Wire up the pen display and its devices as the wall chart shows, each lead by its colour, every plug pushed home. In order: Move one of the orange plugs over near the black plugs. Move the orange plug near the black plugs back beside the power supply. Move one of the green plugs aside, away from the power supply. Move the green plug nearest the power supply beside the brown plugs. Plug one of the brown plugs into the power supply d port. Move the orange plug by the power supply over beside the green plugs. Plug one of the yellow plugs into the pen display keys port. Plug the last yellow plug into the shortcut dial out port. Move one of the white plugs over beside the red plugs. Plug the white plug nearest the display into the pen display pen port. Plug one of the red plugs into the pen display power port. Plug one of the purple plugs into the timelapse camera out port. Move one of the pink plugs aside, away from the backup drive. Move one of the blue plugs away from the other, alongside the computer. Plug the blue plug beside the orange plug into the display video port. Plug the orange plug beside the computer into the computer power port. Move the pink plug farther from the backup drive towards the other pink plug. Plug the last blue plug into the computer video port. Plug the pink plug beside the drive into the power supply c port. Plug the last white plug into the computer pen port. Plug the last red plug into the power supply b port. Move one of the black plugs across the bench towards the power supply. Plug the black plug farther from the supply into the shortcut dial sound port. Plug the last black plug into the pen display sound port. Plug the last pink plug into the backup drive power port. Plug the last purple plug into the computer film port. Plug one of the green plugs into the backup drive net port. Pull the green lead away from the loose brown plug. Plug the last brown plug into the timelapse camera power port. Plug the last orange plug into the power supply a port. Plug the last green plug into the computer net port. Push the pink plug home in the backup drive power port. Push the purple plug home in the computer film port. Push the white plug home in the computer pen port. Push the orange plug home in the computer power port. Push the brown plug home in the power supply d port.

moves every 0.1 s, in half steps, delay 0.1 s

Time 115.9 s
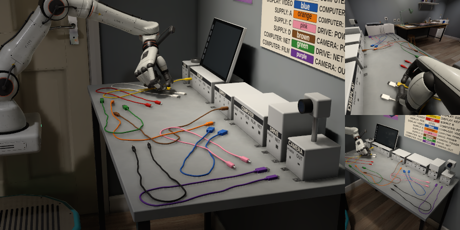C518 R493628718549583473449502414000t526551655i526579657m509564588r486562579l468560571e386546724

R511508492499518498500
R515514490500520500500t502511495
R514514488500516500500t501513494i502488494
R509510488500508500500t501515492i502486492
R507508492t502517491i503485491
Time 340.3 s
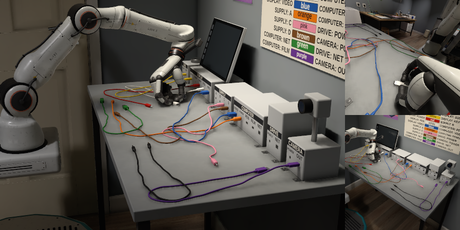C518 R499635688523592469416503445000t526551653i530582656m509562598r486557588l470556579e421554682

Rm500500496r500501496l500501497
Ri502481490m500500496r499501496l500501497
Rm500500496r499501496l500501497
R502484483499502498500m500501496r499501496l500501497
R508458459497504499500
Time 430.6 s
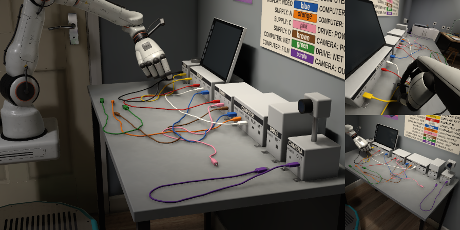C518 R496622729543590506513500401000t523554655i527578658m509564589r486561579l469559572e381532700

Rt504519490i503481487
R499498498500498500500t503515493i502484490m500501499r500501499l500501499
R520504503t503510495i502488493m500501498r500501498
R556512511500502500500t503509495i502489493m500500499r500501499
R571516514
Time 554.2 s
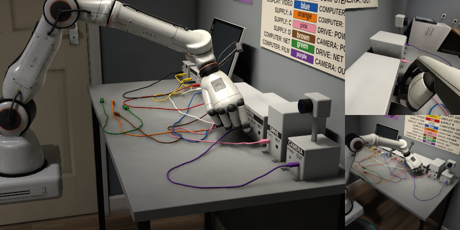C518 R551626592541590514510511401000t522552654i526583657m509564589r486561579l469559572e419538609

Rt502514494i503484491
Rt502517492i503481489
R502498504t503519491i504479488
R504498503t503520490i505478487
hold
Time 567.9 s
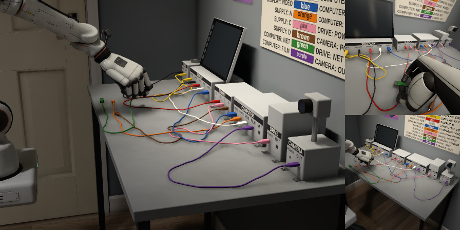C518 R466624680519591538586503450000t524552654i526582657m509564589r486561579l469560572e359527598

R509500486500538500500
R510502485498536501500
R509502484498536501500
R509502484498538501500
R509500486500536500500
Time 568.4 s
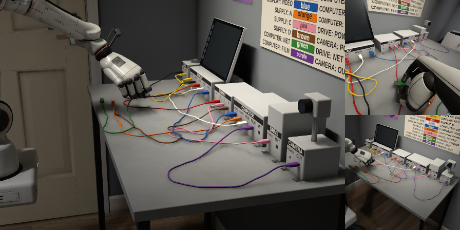C518 R469624676531591528563502423000t524552654i526582657m509564589r486561579l469560572e365528606

R509502486500536500500
R509502484498538501500
R511500483498538501500
R510500481500536500500
R508502473501536502500
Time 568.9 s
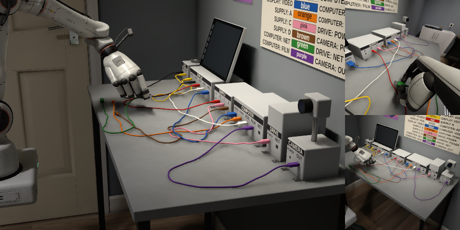C518 R472624671539591516533502406000t524552654i526582657m509564589r486561579l469560572e373530616

R506502465501538502500
R504500457500536500500
R502498449498536501500
R502500444498536501500
R503500442500538500500
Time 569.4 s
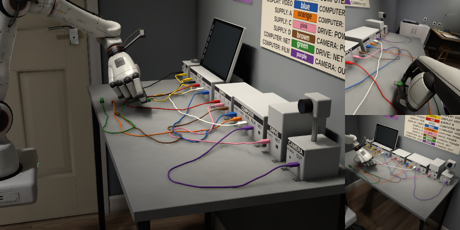C518 R474624659542591502499503400000t524552654i526582657m509564589r486561579l469560572e378532619

R502500440500538500500
R503498442498538501500t501520490i504479488
R503498442498536501500
R503500435498536501500
R502500419498534501500
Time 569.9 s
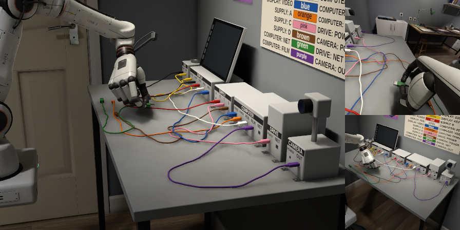C518 R475624642540591487464503407000t523552654i527582657m509564589r486561579l469560572e383533619

R502500406500528500500
R503498396499518498500t502518491i502481489
R504498393497512499500t502518490i502481488
R503498392498508501500t503519490i503480488
R502498394498506501500i501480488
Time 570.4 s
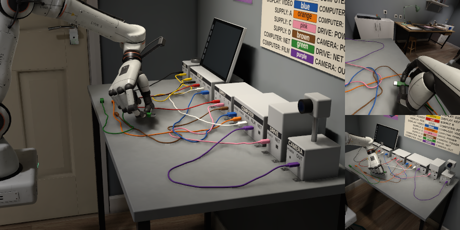C518 R476625614537591481449503414000t523552654i529582657m509564589r486561579l469560572e382531610

R501496393498506501500
R503496392497506499500
R506498392497504499500
R511500394
R518498395
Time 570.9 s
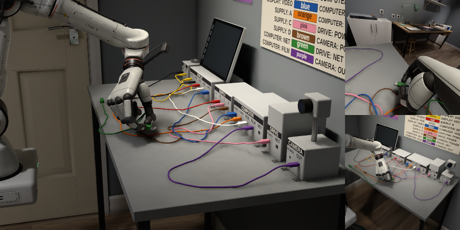C518 R478625585536591480446503416000t522552654i525582657m509564589r486561579l469560572e377529603

R525498395497498499500
R530498395497494499500
R530498404497492499500
R521496441
R506496481
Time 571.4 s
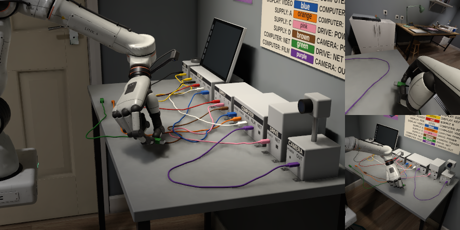C518 R485625561537591481449503414000t522552654i526582657m509564589r486561579l469560572e379529598

R500498500
Rt503516492i504483490l500500499
Rt502512495i503487493m500501498r499501498
R500498500t501508496i501490494m500501499
Rr500501499
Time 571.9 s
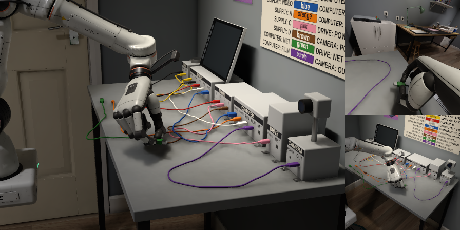C518 R485625561537591480449502414000t522552654i527582657m509565587r485561578l468560571e380529599

R501498502m500499501
hold
hold
hold
R516498457500496500500
R532498417500490500500m500500501r500500501l501500501
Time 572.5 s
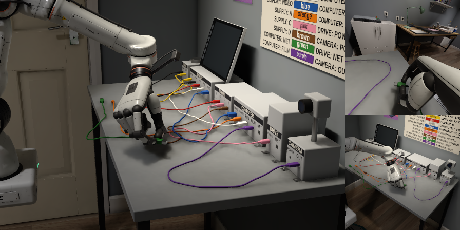C518 R486625560537591480450502414001t522551654i526582656m509564588r486562578l468560571e381530598

R547498406503482501500t502511496i502488494
R555496420502474499500t503513494i503486492
R558494444499468498500t503515493i503485491
R559492466499464498500t503517492i504483490
R560492477499462498500t503519491i504481489
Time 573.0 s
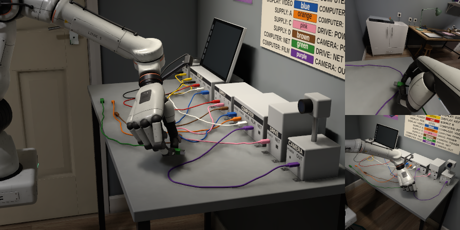C518 R501624541540591490470503405000t522551654i526582656m509564589r486562579l469560572e386531593

R560494481498462496500t503520490i503480488
R567494489500464496500t503521490
R579494498503466496500i504479487
R588496512506468499500
R593498525508474498500
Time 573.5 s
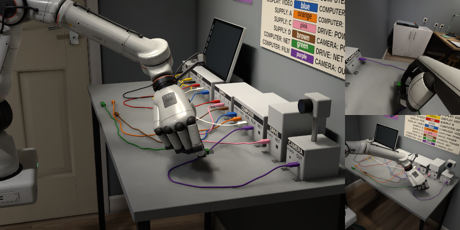C518 R520624540541591505503505400000t522552654i527582657m509564589r486562579l469560572e394535589

R582498531508480498500
R564500527507486496500
R547498520505490497500
R533498514504492498500
R516496509
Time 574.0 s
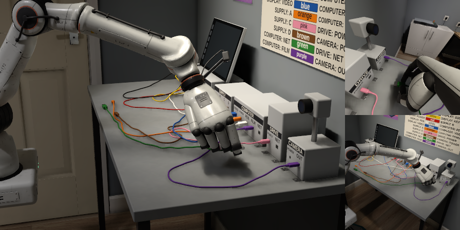C518 R539624547538591517518511402000t522552654i527582657m509564589r486562579l469560572e406541587

hold
R498496501501500497500t503517492i502483490m500500499r499500499
Rt503512495i502487493m500501498r499501498l500501499
Rt503509496i502489494
Rr500500499
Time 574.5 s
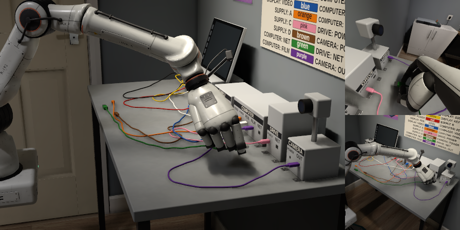C518 R540624548539590518519511402000t522551654i526582657m509565588r485562578l468560571e406541587

Rm500499501r500499500l501499501
hold
R505498502
R539502509500506500500
R570506517498512501500
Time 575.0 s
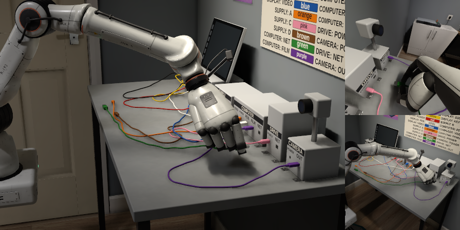C518 R541624548539590518518512402000t522551654i526582657m509564588r486561579l468560572e409543587

R572508520499512503500t502511496
R554504516500508500500t502513495i503487493m500500501r500500501
R534500509499504498500t502515493i503485491
R523498506499504498500t503517492i504483490
R511498503t503519491i504481489
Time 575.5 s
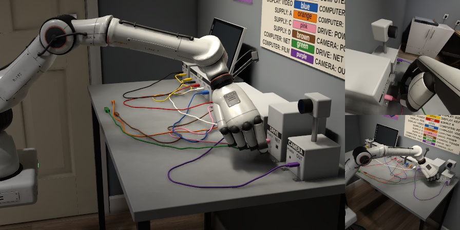C518 R557625552539591514510511401000t522551654i526582657m509564589r486561580l468560572e422555588

R503498501t503521490i503479487
Rt503519491i502481489r500500499
Rt504517492i504482489m500500499
Rt502512494i502486492m500501498r500501498l500500499
Rt502509496i501490494
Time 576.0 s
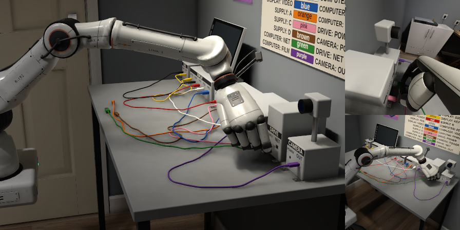C518 R558626552540591514509511401000t523552654i528582657m509564589r486561579l468560572e423555589

Rt501509496r500501499
R497496499m500500501r499500500
hold
hold
hold
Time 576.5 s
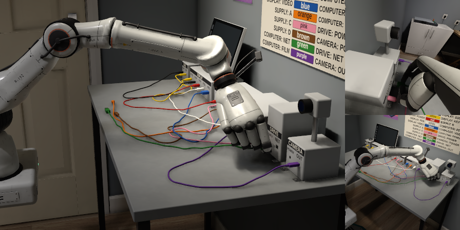C518 R558625552540591514509511401001t522551654i527582657m509565588r485562578l468560571e423555588

R500500500
R503502501
R505502502
R505502502
hold
hold
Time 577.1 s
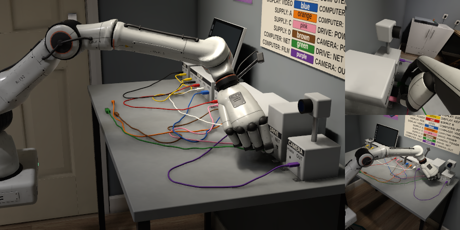C518 R559626552540591514509511401001t522551654i527582657m509565588r485562578l468560571e424557588

hold
R498496501
hold
R498496501
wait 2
R497496499
hold
R498496501
hold
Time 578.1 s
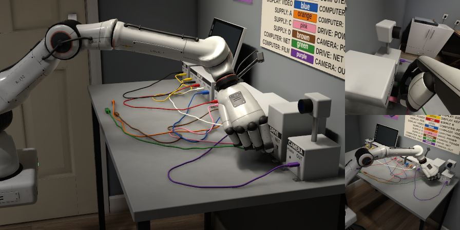C518 R559626552540591514509511401001t522551654i527582657m509565588r485562578l468560571e424557588

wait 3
R504498503
R509498504
R506498503
Rt502510496i501489494m500499501r500500501l501500501
hold
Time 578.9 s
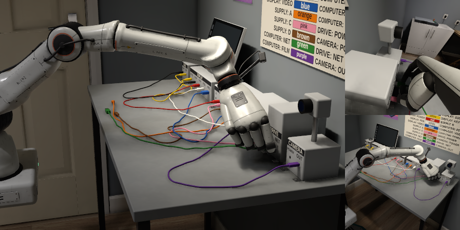C518 R561626552540591514509511401001t522551654i527582657m509565588r485562578l468560571e425558589

Rt503513495i502487493
Rt503510496i502490494m500500499
R500496500t503512495i503487493
R503498501t503514494i503485492
R504498503t503516492i503483490
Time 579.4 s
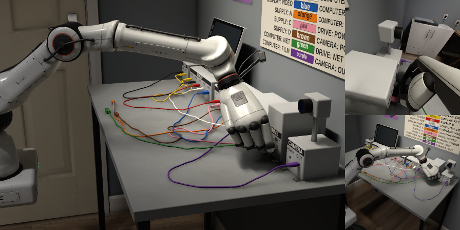C518 R561626552540591514509511401000t522551654i526582657m509564588r485561579l468560572e425558588

Rt504518491i503481489m500500501
Rt505520490i504479488
Rt505521490i504479487
hold
Ri504479487
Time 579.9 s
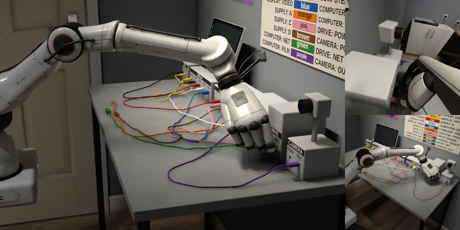C518 R561626552540591514509511401000t522552654i527582657m509564589r485561579l468560572e425558589

hold
hold
hold
hold
hold
R494500501
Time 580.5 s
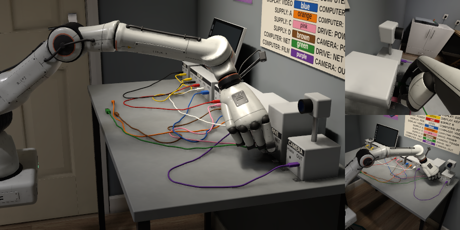C518 R561625552540591514509511401000t520552654i526582657m509564589r485561579l468560572e426558589

R489500501
R491498500t506518490i504480488
R496494500t505514493i503484491m500501498r500501499l501500499
Rt504510496i501488494r500501498
R498496501t503509496i500490494r500500499
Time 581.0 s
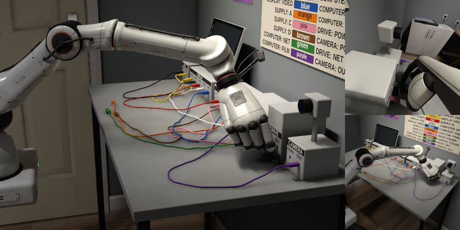C518 R560625553540591514509511401001t522551655i526582657m509565588r486562579l468560571e424557589

Rm500500501
Rl501500501
hold
hold
R496494502
R496492505
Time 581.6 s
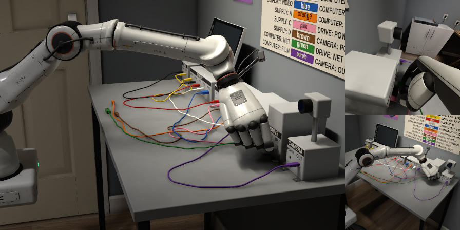C518 R560625553540591514509511401001t523551655i526582657m509565588r486562579l469560572e424557589

hold
hold
hold
hold
R504498503
R509498504
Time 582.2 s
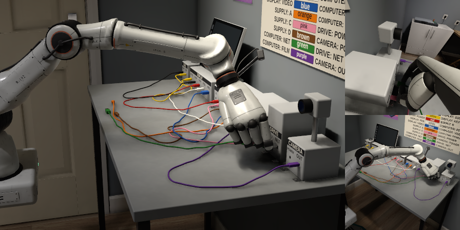C518 R560625553540591514509511401001t523551655i526582657m509565588r486562579l469560572e424557589

Rt502511495i502489494m500499500
Rt503512494i503486493r500500501
Rt504514494i503484492
Rt504516493i503482491
Rt505518491i504480489
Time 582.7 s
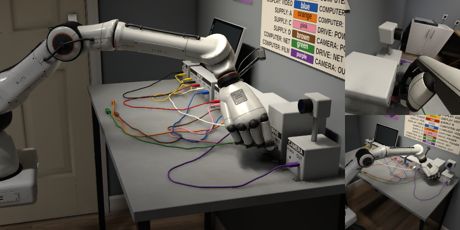C518 R560625553540591514509511401000t521552654i525582657m509564588r486562580l469560572e425558589

Rt505520490i504478487
R501500506
R496500505
R495498503
R496500502
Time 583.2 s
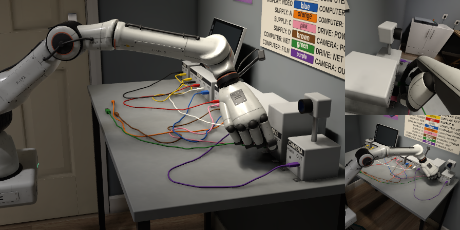C518 R560625553540591514509511401000t522552654i530582657m509564588r486562580l469560572e424557589

R497502499
Rt504517492i499482490r500500499
Rt504513494i499486492m500501499r499501498l500501499
R498498501t504509496i500490494
hold
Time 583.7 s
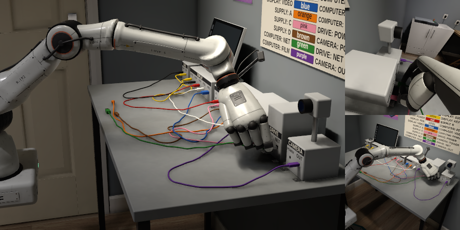C518 R560626553540591514509511401000t522552655i526582657m509564588r485562578l468560571e424557589

Rl501499500
Rm500499501r500499501l501499501
Rt502510496i502490495
R503498501
R505496502
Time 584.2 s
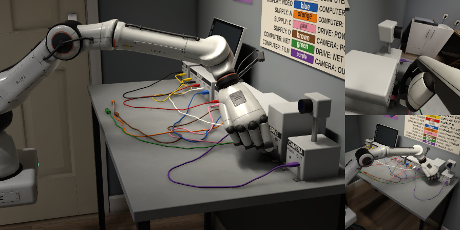C518 R560626553540591514509511401000t524551655i526582656m509564588r485561579l468560572e425557589

R505496502
Rt503511495i502489494
Rt503513494i502487493
Rt504515493i503485492
Rt504518491i503482490
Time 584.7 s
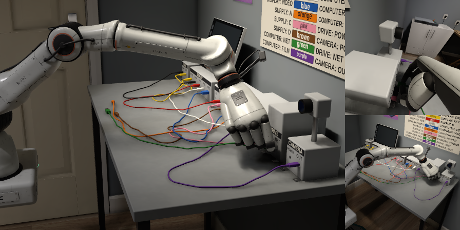C518 R561625553540591514509511401000t522551654i526582656m509564588r485561579l468560572e425558589

R502498504t504520490i504480489
R504498503t504521489i504479488
hold
Ri504479488
hold
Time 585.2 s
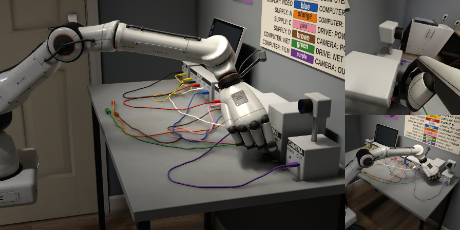C518 R561625552540591514509511401000t522553654i529582657m509564588r485561579l468560572e426559589

hold
R501500506
hold
hold
R504500507t506519490
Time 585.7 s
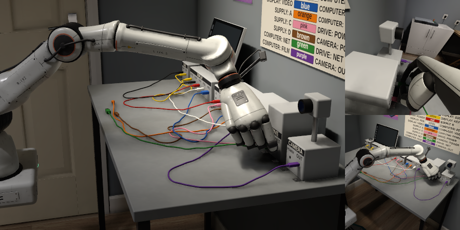C518 R561625553540591514509511401000t521553654i528582657m509564588r485561579l468560572e426559589

R505500509
hold
hold
R507502510
R508502511
hold
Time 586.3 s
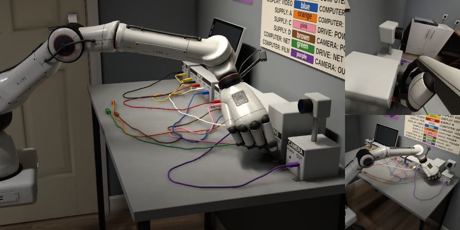C518 R561626553540591514509511401000t521553653i528582657m509564588r485561579l468560572e426559589

hold
R514502513
R519504515
R517504516
hold
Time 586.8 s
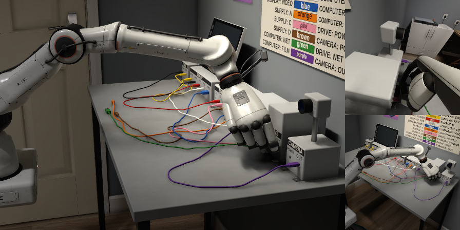C518 R563625553540591514509511401000t519553653i528583657m509564588r485561579l468560572e427561589

hold
hold
R503500505t507517493i502480489
R500496500t503508497i500491496
R499494498t500500499i499500500
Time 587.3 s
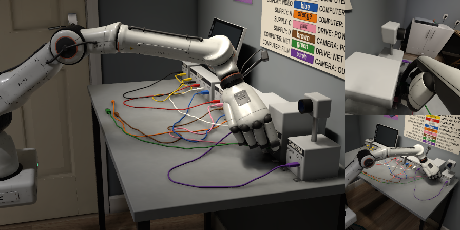C518 R563625553540591514509511401000t519553653i528583657m509564588r485561579l468560572e427560589

Rt500499500i500501500
Rt500498500i500502500
Rt500498500i500502500
Rt501496500i500504499
Ri500504499m500499503r500499502l500499502
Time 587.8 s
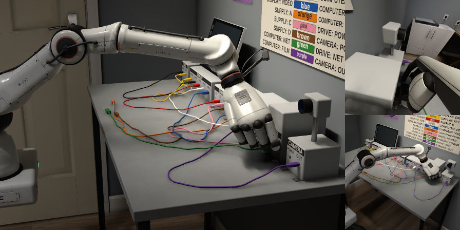C518 R563625553540591514509511401004t518550653i528586657m509564588r485561579l468560572e427560589

Rt503496501i498503500m500499508
Rt504497501i498501500m500499508r500497508l501497507
Ri498500500m500500509r500498505l502496506
Rt503499501m500500508r500498509l502498507
Rm500499507r500499507l501500505
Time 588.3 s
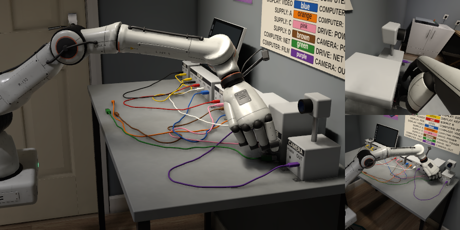C518 R563625553540591514509511401009t523546654i525589657m509562601r486558587l469555580e427560589

Rm500500503r500499506
R493492499m500500502l501500503
R475474495496502500500
R455460492490506499500
R446470493489508497500
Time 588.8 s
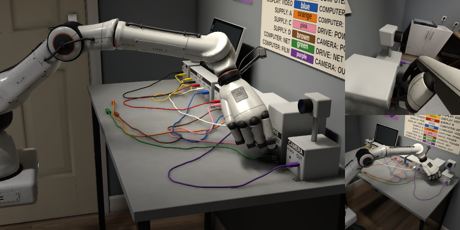C518 R558620552541591510508508401009t524546654i525589657m509562605r486557594l470555585e422555590

R446490493488508499500
R455500492491506500500
R468500495493506499500
R480500497
hold
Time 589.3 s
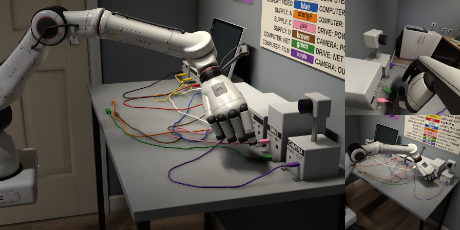C518 R548619549543590501502500400009t524545654i525589657m509562605r486557594l470555585e414547591

hold
hold
hold
R506526515500502500500t500503500i500496500
R513552529503504501500t500502499i500497499
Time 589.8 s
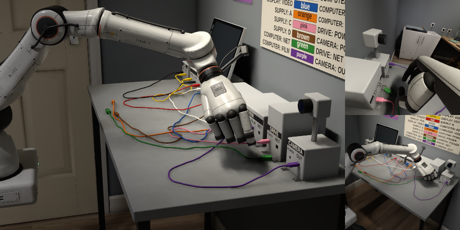C518 R549621550542591501502500400008t524546654i525588657m509562605r486557594l470555585e415548592

R515556528t501507497i501492496m500500497r500501497l500501497
R509540518t500499500i500499500m500500501r501500500l501500500
R502530508t501503499i501495499m500500499r500500499l500500499
R497528504t500498502i500501502m500500502r500500502l500499502
R498520501t500501500i500498499r499500500l500500501
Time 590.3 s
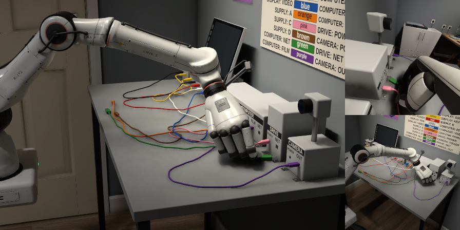C518 R551633555542591502500502400000t525550653i526582656m509562604r486557593l470555584e420552593

R498514501t499499502i499502501r500500501
Rt499499502
Rt499498502
hold
hold
